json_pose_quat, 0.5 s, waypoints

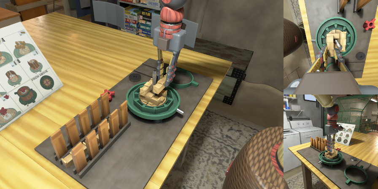R 516 26 148, 0 0 -100, 99 12 0, 21. Camera 196 548 558, 49 -60 -63, -76 -64 2
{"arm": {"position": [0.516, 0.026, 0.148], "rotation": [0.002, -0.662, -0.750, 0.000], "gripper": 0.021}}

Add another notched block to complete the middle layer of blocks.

{"arm": {"position": [0.514, 0.025, 0.131], "rotation": [-0.001, -0.657, -0.753, -0.002], "gripper": 0.011}}
